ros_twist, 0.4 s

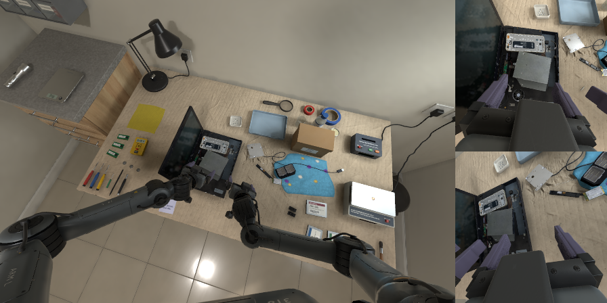R 370 -84 149, 59 -8 -81, -44 -86 -24, 94. L 456 76 158, 52 -32 -79, -52 -85 1, 94. Base. Camera 215 -7 967, 36 -5 -93, -13 -99 0

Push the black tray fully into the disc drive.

finished: true
